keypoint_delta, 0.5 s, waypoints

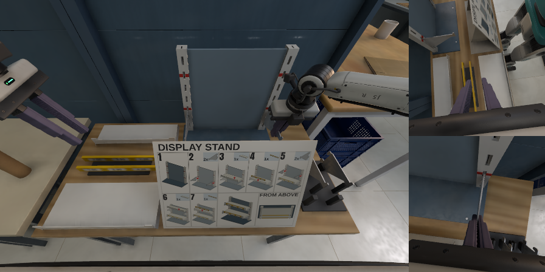R 272 477 403, 0 98 18, 100 0 1, 3. L -318 313 259, 34 94 1, 1 1 -100, 28. Base. Head 0 51. Camera 592, 0 78 63, 100 0 0

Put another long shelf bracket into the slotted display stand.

R500500500471500500529500500 L500500500 B500500500 E499500
